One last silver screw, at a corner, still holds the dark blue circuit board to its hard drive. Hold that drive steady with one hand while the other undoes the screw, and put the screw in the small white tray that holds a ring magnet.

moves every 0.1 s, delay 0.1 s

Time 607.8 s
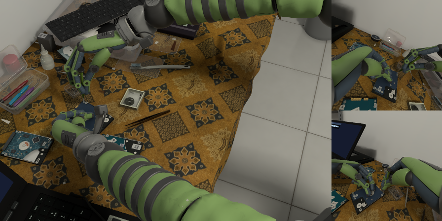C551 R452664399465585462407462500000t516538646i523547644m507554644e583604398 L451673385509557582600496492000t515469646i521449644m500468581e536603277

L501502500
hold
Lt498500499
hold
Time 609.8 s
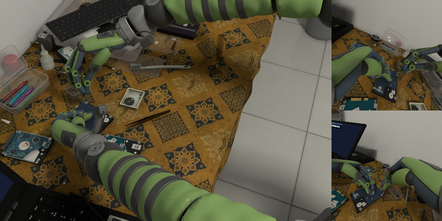C551 R452664399465585461407462500000t516538646i523548644m507554644e583604399 L451673385509557582600496492000t515468646i520449644m500468581e536603277

R502493499500501500500
R502494500500503500500 L502501500
R501496500499507500500 Li500501500
R502498499498513500500
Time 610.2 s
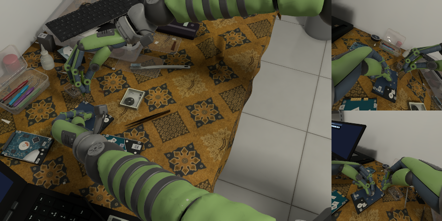C551 R452662399465586462407463501000t516538646i523548644m507553644e584602398 L451673385509557582600496491000t515467646i520449644m500468581e536603277

R502499498498519501500
R503498498498519501500t499518497i499494497m498484492 L501502499
R503499497499515500500 Li500501499
R503500498499512500500 Lt497502500
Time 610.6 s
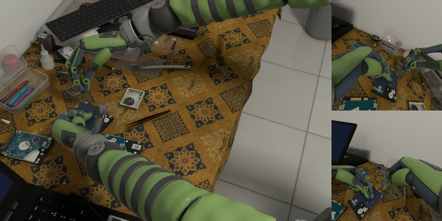C551 R452662399458584466409462517000t515538646i523548644m507553644e586594397 L451673385509557582600496491000t515467646i520449644m500468581e536603277

R502500498499510500500
R502500499499510500500t501515498i499496499m500486494 Lt497503500
R503500498499510499500t501512499i499498499m500488495 L502502500
R504501497499509499500
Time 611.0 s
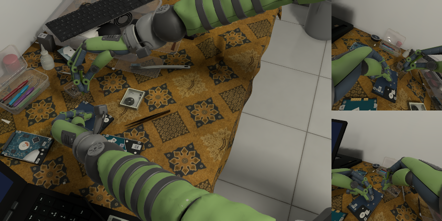C551 R452662398454584471412462530000t514538646i524547644m506553644e588590398 L451673385509557582600496491000t515468646i520450644m500468581e536603277

R504501496499511500500i499497498e494491467
R503501496498514500500t500512498i499496498e492491445
R502500497498518501500e491494430
R501497498498521501500t500514498 Lt497501499
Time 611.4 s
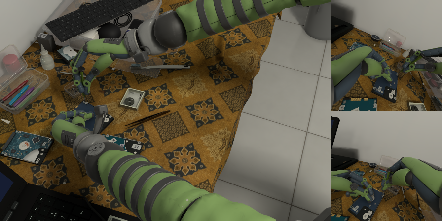C551 R452663398453584474415465540000t515537646i523548644m506552644e587587392 L451673385509557582600496492000t515469646i520450644m500468581e536603277

R500494499498523502500t501516498i498495498m500488494
R501496498498527501500t501518497i498494497m500487494
R500496495497531501500t501520497i498493497
R499496494497532501500t501519497
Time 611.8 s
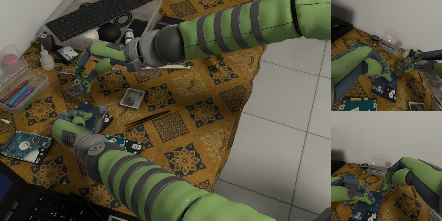C551 R452663398447583485428465560000t515537646i523547644m506552644e585588368 L451673385509557582600496491000t515468646i520450644m500468581e536603277

R499496494497529502500
R500499495498523501500
R500501497499516501500 Lt497503500
R500502498
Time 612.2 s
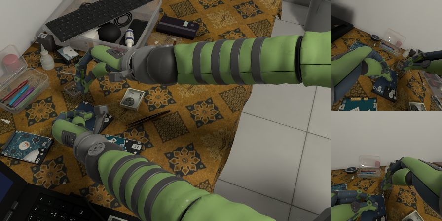C551 R451662397444583500452467581000t514537646i523547644m506552645e584597350 L451673385509557582600496491000t515467646i520450644m500468581e536603277

R500503500
R501503500
R501503501500501500500
hold
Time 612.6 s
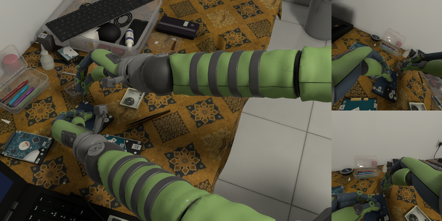C551 R451663397443582504458467585000t514537646i523547644m506552645e583600348 L451673385509557582600496492000t515468646i520450644m500468581e536603277

hold
hold
hold
hold
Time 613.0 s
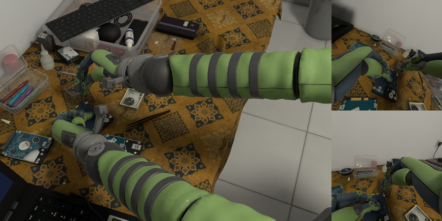C551 R451663397443582504459467585000t514538646i523547644m506552645e583601347 L451673385509557582600496492000t515468646i520450644m500468581e536603277

R501501501 Lt498501499
R501502501500499500500m499486493
R501502501500496500500
R501502502501492500500 L501501500
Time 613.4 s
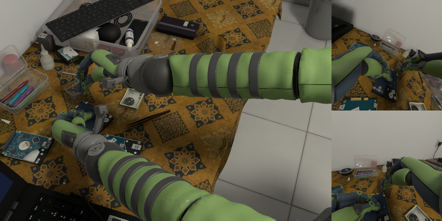C551 R451663397443582504458467585000t514538646i523547644m506552645e583601348 L451673385509557582600496491000t515468646i520450644m500468581e536603277

R502502503502485500500
R502502504502480499500 L501502500t497503500
R503502505502477499500
R502503505502475499500
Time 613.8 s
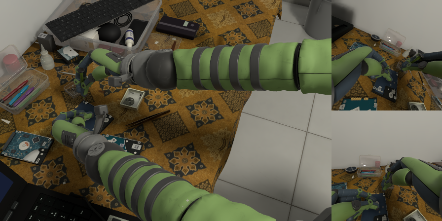C551 R451663397443582498447466578000t514538646i523547644m505552644e584597351 L451673385509557582600496491000t515467646i520450644m500468581e536603277

R502503505503474500500
R502503504503474500500
R502503504502476499500
R502503504502477499500e505497577
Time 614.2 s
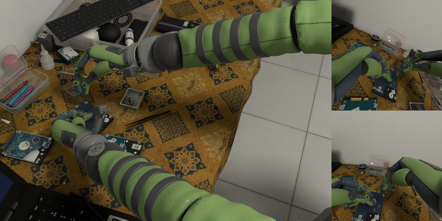C551 R451664397446583485428464559000t514538646i523547644m505552644e584589367 L451673385509557582600496492000t515468646i520450644m500468581e536603277

R501502504502480500500
R502502503502484500500
R502502502501488500500e506512553
R502502502501490500500e506515548
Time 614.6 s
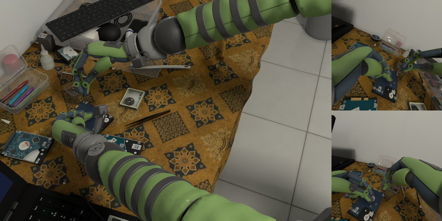C551 R451664397451584476416463540000t514538646i523547644m505552644e586588388 L451673385509557582600496492000t515468646i520450644m500468581e536603277

R501500503501491500500
R501501503501490500500 Lt497501499
R501501503501486500500
R501501502502481499500
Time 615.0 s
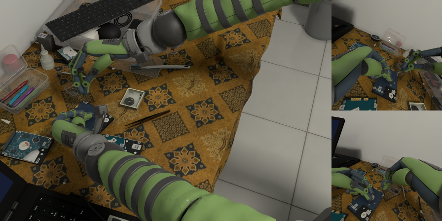C551 R451664398454584472413462531000t514538646i523547644m505552644e588591400 L451673385509557582600496492000t515468646i520450644m500468581e536603277

R501501503502477499500
R501501502503476499500
R502501502502481499500
Li499500500
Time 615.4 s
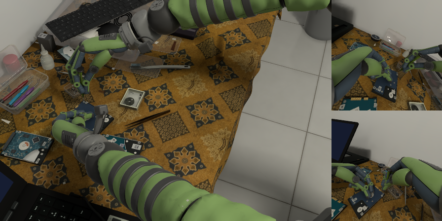C551 R451664399461585464408462509000t514538646i523547644m505552644e585599398 L451673385509557582600496491000t515468646i520450644m500468581e536603277

Lt496503499
hold
Rt503518498m500485492 Lt496503500
hold
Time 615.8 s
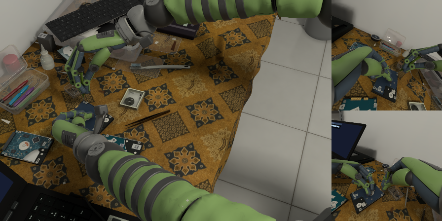C551 R452664399465585461407462500000t514538646i523547644m505553645e583604399 L451673385509557582600496491000t515468646i520449644m501468581e536603277

hold
R502502499 Li501500500
R502500499
R502496499
R503493499
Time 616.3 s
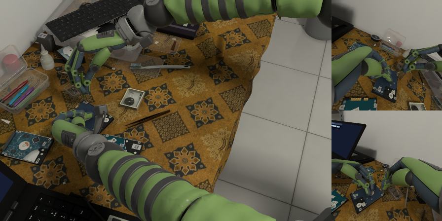C551 R452664399465585461407462500000t515538646i523547644m505553645e583604399 L451673385509557582600496492000t515469646i521449644m500468581e536603277

R503492499 Li499500500
Lt496501499
L502502500
R501498500
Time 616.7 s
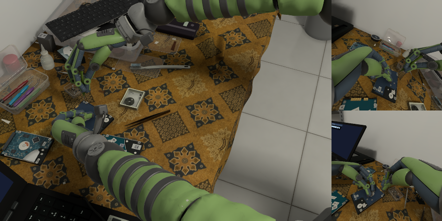C551 R452662399466586461407463500000t515538646i523547644m505552645e584602399 L451673385509557582600496492000t515468646i520449644m500468581e536603277

Rt501518497
hold
Lt497502500
hold
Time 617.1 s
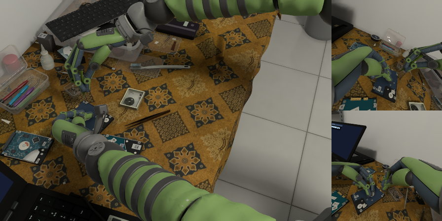C551 R452662398466586461407463500000t514538646i523547644m505552645e584603398 L451673385509557582600496491000t515468646i520449644m500468581e536603277

L501501499
hold
R501499500500503500500 L501502500
R501500500499507500500
R502499499498514501500
R503500498498519501500
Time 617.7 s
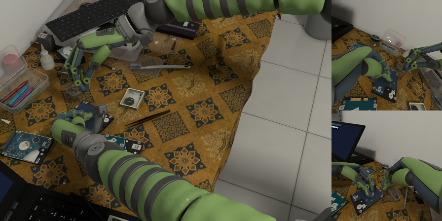C551 R452662399465586462407463502000t514538646i523547644m505552644e584601398 L451673385509557582600496492000t515469646i520449644m500468581e536603277

R503499498498518500500
R503500497499515499500
R502500498499511500500 Li500501500
R502499498499510500500
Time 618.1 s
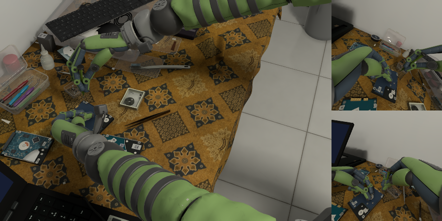C551 R452662398457584467410463521000t514538646i523547644m505552644e587593397 L451673385509557582600496492000t515469646i520449644m500468581e536603277

R502499500499509501500 Lt498500499
R503499499499509500500
R504502497499508499500e501496498 L502501499
R504502496499508499500e497493480
